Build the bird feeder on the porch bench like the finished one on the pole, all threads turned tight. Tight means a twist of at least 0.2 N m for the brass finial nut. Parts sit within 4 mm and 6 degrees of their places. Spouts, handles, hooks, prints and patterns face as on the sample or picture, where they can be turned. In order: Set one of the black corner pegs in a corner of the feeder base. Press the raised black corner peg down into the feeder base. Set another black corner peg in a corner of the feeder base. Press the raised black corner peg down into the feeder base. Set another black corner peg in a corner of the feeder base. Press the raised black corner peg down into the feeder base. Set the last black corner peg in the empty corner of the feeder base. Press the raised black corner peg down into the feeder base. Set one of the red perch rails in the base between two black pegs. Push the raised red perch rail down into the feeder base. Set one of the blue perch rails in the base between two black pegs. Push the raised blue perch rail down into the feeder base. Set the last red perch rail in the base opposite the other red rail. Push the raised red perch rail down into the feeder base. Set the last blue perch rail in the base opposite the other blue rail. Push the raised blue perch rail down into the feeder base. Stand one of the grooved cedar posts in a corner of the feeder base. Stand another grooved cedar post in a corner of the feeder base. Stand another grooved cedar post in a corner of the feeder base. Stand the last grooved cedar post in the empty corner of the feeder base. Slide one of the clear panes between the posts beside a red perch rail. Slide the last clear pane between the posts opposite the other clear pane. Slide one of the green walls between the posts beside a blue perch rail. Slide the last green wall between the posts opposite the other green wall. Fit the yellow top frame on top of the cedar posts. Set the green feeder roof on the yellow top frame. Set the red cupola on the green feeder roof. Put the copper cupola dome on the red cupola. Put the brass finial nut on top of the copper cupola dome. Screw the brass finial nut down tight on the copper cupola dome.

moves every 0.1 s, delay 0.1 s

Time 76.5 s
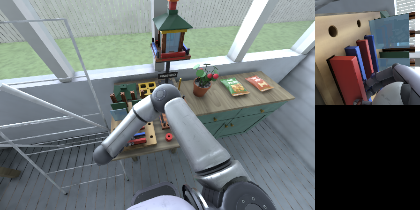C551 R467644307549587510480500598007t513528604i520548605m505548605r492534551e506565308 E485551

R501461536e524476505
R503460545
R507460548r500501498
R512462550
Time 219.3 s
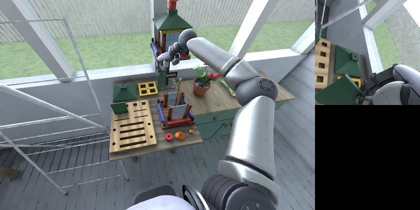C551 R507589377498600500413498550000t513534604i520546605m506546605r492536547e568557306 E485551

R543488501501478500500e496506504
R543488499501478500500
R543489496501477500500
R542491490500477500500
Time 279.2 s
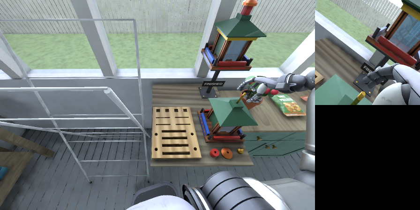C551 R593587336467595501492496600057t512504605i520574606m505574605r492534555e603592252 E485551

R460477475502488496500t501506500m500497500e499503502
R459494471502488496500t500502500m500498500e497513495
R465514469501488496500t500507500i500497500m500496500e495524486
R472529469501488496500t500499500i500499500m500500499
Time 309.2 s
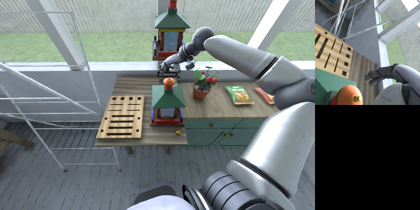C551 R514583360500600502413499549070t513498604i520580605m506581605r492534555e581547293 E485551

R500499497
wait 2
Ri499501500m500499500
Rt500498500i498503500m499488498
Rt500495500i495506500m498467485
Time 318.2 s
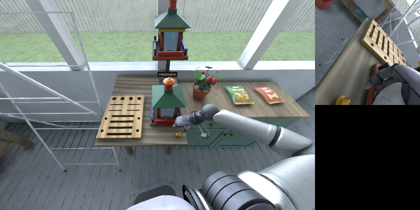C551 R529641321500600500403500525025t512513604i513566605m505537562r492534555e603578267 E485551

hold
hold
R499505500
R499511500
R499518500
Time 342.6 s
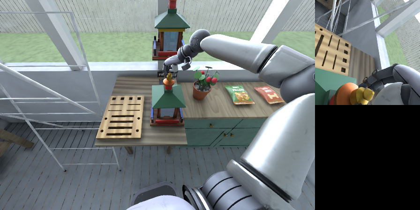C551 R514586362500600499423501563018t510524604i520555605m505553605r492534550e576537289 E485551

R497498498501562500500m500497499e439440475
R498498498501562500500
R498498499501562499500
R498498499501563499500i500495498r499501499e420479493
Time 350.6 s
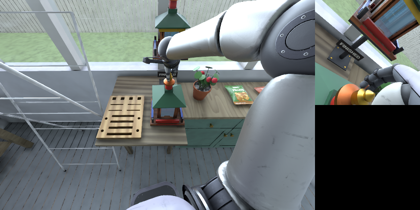C551 R514586362501600500523500597029t513519605i520560605m505560605r492534555e544512279 E485551

R500500500500439500500
R500500500500440500500
R500499501500440500500
R501499500500439500500
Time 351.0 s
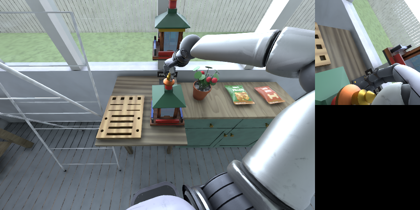C551 R513586362501600500451501587029t513519605i520560605m505560605r492534555e570527285 E485551

R501499500500438500500
R500499499500438500500
R499499499500439501500t499505500i500496500m500496500
R498499499500444501500t499506500i500495500m500495500
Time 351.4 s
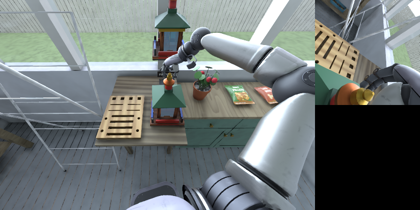C551 R514586362502600499405502530029t513519605i520560605m505560605r492534555e575542295 E485551

R498500499500450501500t500506500m500495500
R498499499500460500500t500501500i500495500m500495500
R498499498500472500500i500495500m500495500
R499499498501491500500t500505498i499499499m500499499
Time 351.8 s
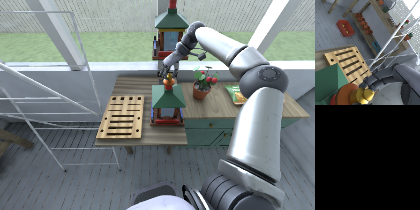C551 R514586362500600500405500468021t513522605i520556605m505555605r492534555e563547305 E485551

R500500498501509499500t501511497i499498499m500499499r500500499
R501500498501526499500t501516496i499497499m500498499r500500497e527497487
R500499498500538499500t501514497i499495499m500497499
R499499498500548500500t502512497m500496498
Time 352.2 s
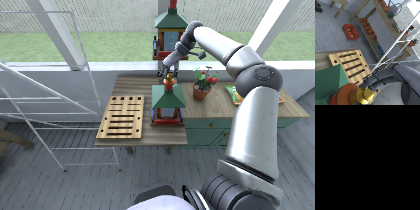C551 R514586362501600500404501471018t512524604i520556605m505554605r492534554e563547304 E485551

R498499498501555500500t503511497i499494498m500495498r500500498
R498499498501559501500t504511497r500500498
R498499498501560501500r500500498
R497499499501560501500e500463472
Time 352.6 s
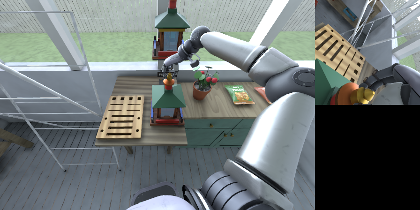C551 R514586362502600500406502534018t511524604i520555605m505554605r492534551e575542294 E485551

R497498499501560501500r500500498
R497498499501560501500
R498498499501561500500
R498498499501561500500t505512497i500496499m500496499r500501498e425450480
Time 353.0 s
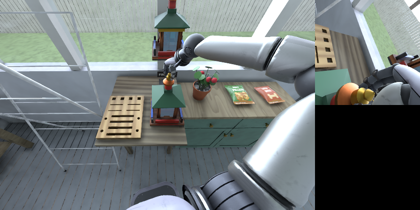C551 R513586362500600499453501588018t510524604i520555605m505554605r492534549e570527285 E485551

R498498500501561499500
R498498500501561499500
R498498500501561499500e429494502
R498498501501561499500t506512497i499495499m499495498r500501500
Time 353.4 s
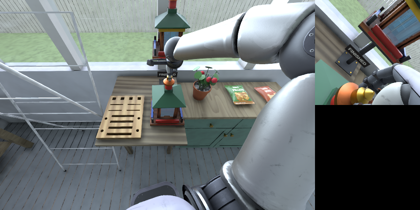C551 R514586362500600499525501597018t511524604i520555605m505554605r492535547e544512280 E485551

R498498501501561499500
R498498501501561499500e452522522
R497499501501560499500m500498499
R497499501500556500500
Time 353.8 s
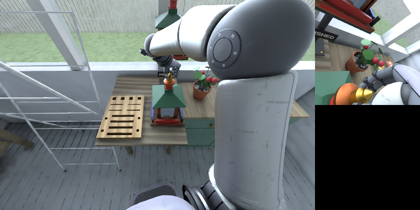C551 R515586362500600500584500554018t512523605i520555605m505553605r492536547e525516284 E485551

R497499501500549500500t503510498i499496499
R498499501500539500500t501503500i500499500m500499500
R498499501500529499500t501499500i500501500m499500500
R498499500500517499500t501498500i500502500m500502500
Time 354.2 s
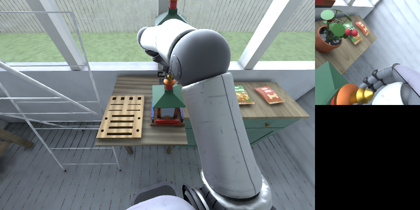C551 R515586362500600501600500495019t511523605i520555605m505554605r492536547e516526293 E485551

Rt502497500i500504500m500503500
Rt501496500i500505500m500504500
Ri500503500
Ri500501500r500499502
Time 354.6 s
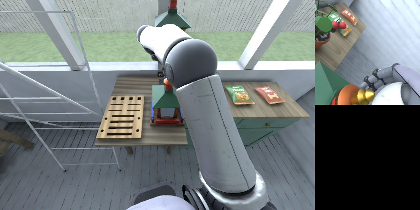C551 R514586362501600501598499480026t512520605i520559605m504557605r492536547e514530295 E485551

Rm501501500r500499504
Rt500500499m501501500r500498505
Rm501501500r500499505
R500499498r500499504
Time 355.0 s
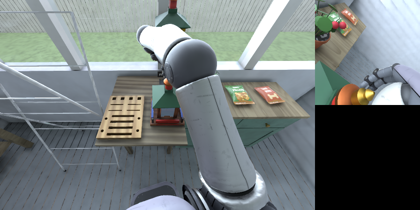C551 R514586362501600501598499480029t512518605i520560605m505559605r492534551e514530295 E485551

Rt500501500r500500503
hold
hold
hold
R499499499500493501500e505495498
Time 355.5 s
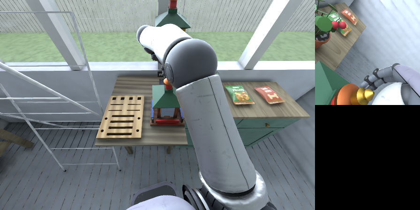C551 R514586362501600500598499480028t512519604i520560605m505560605r492534555e514529295 E485551

R500499500499484501500
R500499499499472501500
R500499499500462500500
R499498498500452500500e520468473
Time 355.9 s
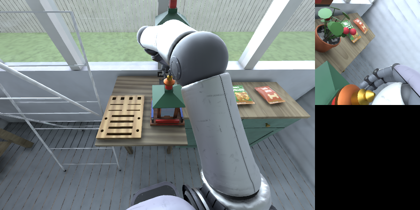C551 R514586362500600500600500503028t512519604i520560605m505560605r492534555e516526293 E485551

R499498498500445500500
R499499498500442500500
R500499499500441500500e545478478
R499499499500440501500
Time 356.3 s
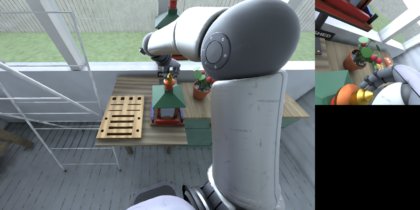C551 R514586362500600499577500564028t512519604i520560605m505560605r492534555e525516284 E485551

R499499499500440501500
R499500499500440501500e569506497
R499500499501441500500
R499500500501441500500
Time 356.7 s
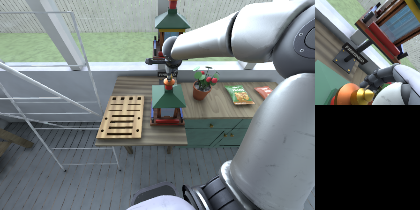C551 R514586362500600499513501599028t512519604i520560605m505560605r492534555e545512280 E485551

R499499500500440500500
R499499500500440500500
R501499500500440501500
R501499500500440501500
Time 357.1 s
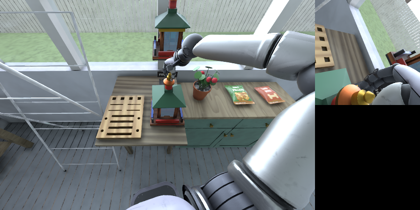C551 R513586362500600499443501582028t512519604i520560605m505560605r492534555e570527285 E485551

R501499500501440500500
R500499499501440500500
R499500499501440501500t500504500i500496500m500496500
R498500499500444501500i500495500m500495500
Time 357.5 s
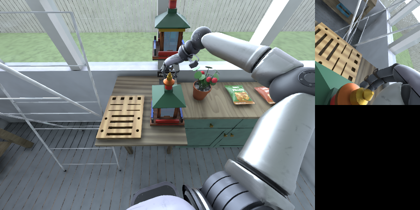C551 R514585362501600499403501523028t512519604i520560605m505560605r492534555e575542295 E485551

R498500499500450501500t500504500i500495500m500495500
R498499499500461500500t500504500m500495500
R499499498501472500500t500501500i500499500m500499500
R500499498501491500500t500505499i499497499m500498499
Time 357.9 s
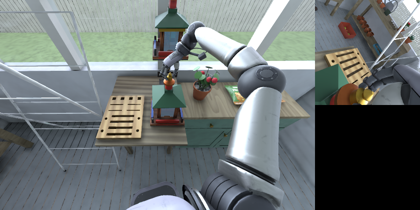C551 R514586362500600499406500467021t513522605i520556606m505554606r492534555e564547304 E485551

R500499498500508500500t500510497i499495498m500497498r500500498e510501496
R500499499500526499500t500512497m500496498
R500499499500538499500i499495499r500500497
R499499499500549500500t502511497i499494499m500494498
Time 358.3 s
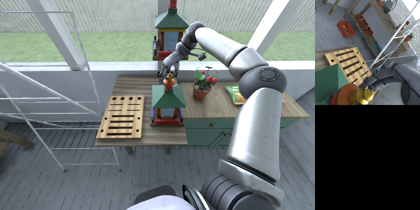C551 R514586362500600500402500478019t512524604i520556605m505555605r492534553e564548304 E485551

R499499498500555500500r500500498
R499499498501559500500i499493498r500500498e527481469
R498499498501560500500
R498498498501560501500t504510498m500496499r500500498
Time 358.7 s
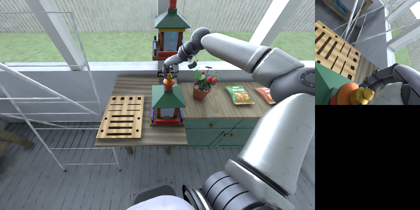C551 R514586362501600499410501544017t511524604i520555605m505553605r492534551e576542294 E485551

R498498498501560501500
R498498498501560500500t505511497m500497499r500500498
R498499498500561500500e437442477
R498498499500561500500
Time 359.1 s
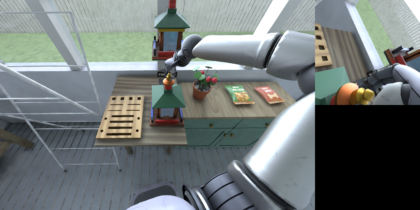C551 R514586362500600499463501593018t510524604i520554605m505553605r492534549e570526285 E485551

R498498499501561499500r500501499e422466488
R498498499501561499500
R498498500501561499500
R498498500501561499500
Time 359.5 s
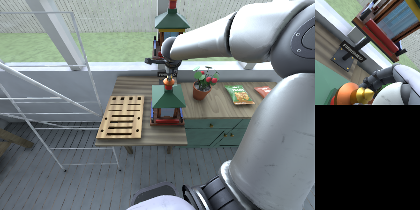C551 R514586362499600499536501593018t511524604i520555605m505553605r492535548e545513280 E485551

R498498500500561499500t505511498r500501499e445515517
R498498501500561499500
R498498501500560499500
R497499500500555499500e471532529
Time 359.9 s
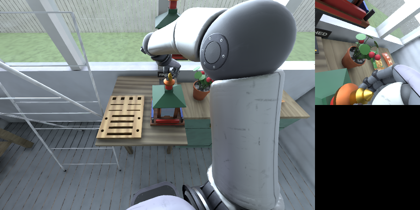C551 R515586362499600500590501544018t511523605i520554605m505553605r492536547e525516285 E485551

R497499500500549499500t504509497i500497499m500498499
R498499500499539500500t502503500i500499500m500499500
R498499501499528500500t500499500i500501500m500501500
R498499500499510500500t500497500i500502500m500502500
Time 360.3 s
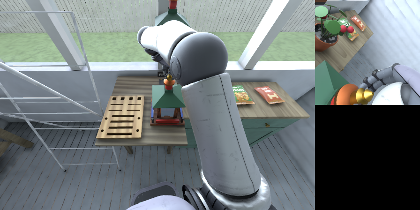C551 R515586362500600500599500488019t511522605i520555605m505554605r492536547e517526294 E485551

R498499499500492499500t500497500i500503500m500503500
R499499499500474499500t500496500i500504500m500503500
R499499498500462500500i500502500e512474478
R499499498500452500500
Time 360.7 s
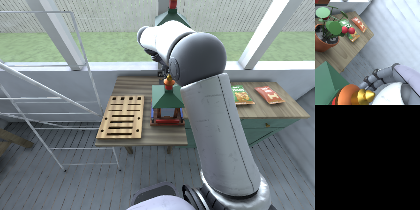C551 R514586362500600500600500500027t511519605i520558605m505558605r492536547e516526293 E485551

R499499498500445500500t501499500i500501500m500502500r500499503
R499499499500441500500t502500500r500498505e536471474
R499499499500440500500r500498505
R499499499500440501500t501501500r500499505
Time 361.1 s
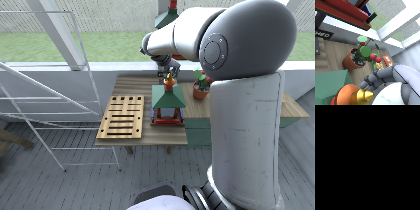C551 R515586362500600500578500563029t512518605i520559605m505559605r492534550e525516284 E485551

R499499499500440501500r500500504e561494489
R499499499500440501500
R499499499500440500500
R499499499501440500500e580534512
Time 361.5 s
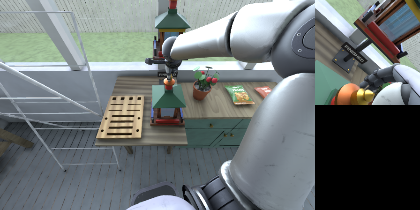C551 R514586362500600499515501599029t512518605i520560605m505560605r492534555e545512280 E485551

R499500499501440500500
R500500500500440500500
R501500501500440500500
R501499500500439500500
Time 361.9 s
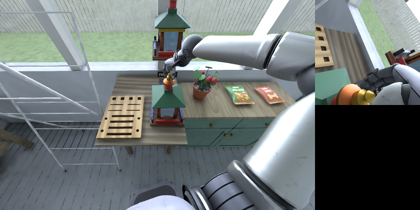C551 R514586362500600499444501583029t512518605i520560605m505560605r492534555e571527285 E485551

R500499500501439501500
R500499499501439501500
R499499499501440501500t500505500i500496500m500496500
R498499499501444501500t500506500m500495500
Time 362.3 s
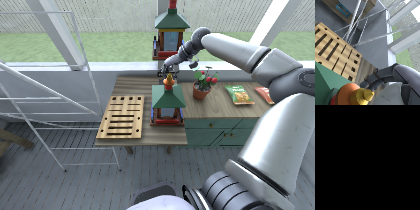C551 R514586362500600499403501524028t512519605i520559605m505560605r492534555e576543295 E485551

R498500499500450501500t500506500i500496500m500495500
R498500499500460500500t500505500i500495500m500495500
R499499498500470500500t500503499i500499500m500499499
R499499498500483500500t500508497i499497499m500497498r500500499
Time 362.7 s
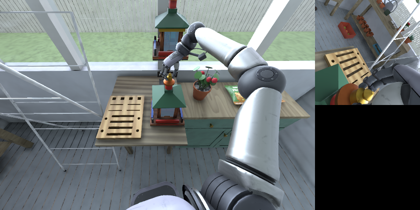C551 R514586362499600500406499466020t513522605i520556606m505555606r492534555e564548304 E485551

Rt500513496i499496499m500496498r500500497
Rt500509498i499498499m500497499
hold
R499499499501500499500t499507498r500500498
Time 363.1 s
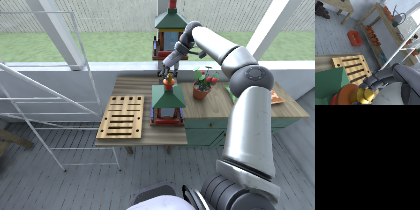C551 R514586362499600499410499457019t513523604i520555605m505555605r492534552e559549306 E485551

Rr500500498
hold
R499499499500501500500r500500498
R499499499500508500500
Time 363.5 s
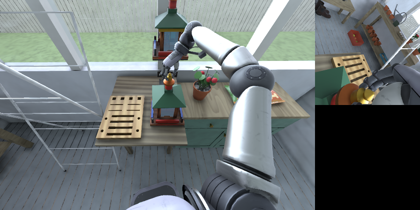C551 R514586362500600500410500457020t513523604i519556605m505555605r492534550e559549306 E485551

R499499499500516500500
R499499499501528500500r500501498e529496485
R499499499500538500500
R499499499500548500500
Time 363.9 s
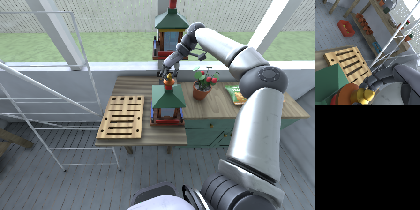C551 R514586362500600500402500479020t512523604i520556605m505555605r492534548e564547304 E485551

R499499499500555500500
R498499499500559500500r499501500
R498499499501560501500e514473471
R498499500501560501500t500509498i500497500m500496499r500501499
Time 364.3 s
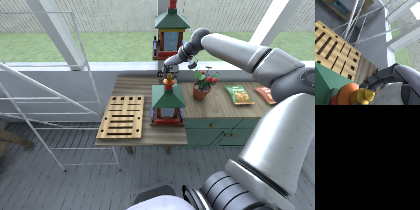C551 R514586362501600500410501544020t512523604i520556605m505555605r491535548e576542294 E485551

R498499500501560501500t500510497i500496499m500495498
R498499500500561501500t501511497
R499499500500561501500t502510497i500498499e438443478
R499498500500561501500t503511497i499498499
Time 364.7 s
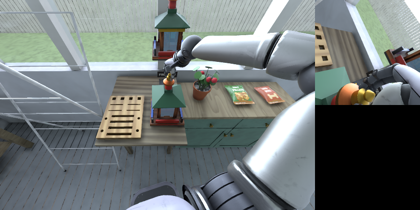C551 R514586362500600500463500593019t510523604i520554605m506555605r492536547e570526285 E485551

R499498500500561500500
R499499500501562500500e424482496
R499499500501562500500t502509498i500497500
R499498500501561500500t502508499i500498500m499496499
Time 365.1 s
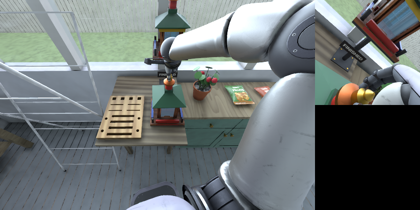C551 R514586362500600500536500593019t511524604i520555605m506556605r492536547e544512280 E485551

R499498500500560500500t502507499
R499499500500560500500t503509498e456523523
R498500500500560500500t504511497i499497499
R498501500500556500500t505512497
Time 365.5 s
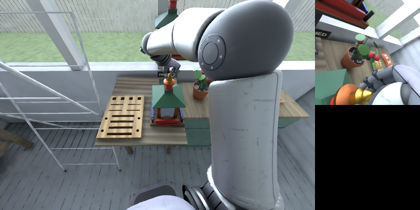C551 R515586362500600500590500544018t510523604i520555605m505554605r492536547e524516285 E485551

R498500500500549500500t504509498
R499500500500539500500t502502500i500499500m500499500
R499500501499528501500t500498500i501500500m500500499
R500501500499509501500t500497500i500502500m500502500
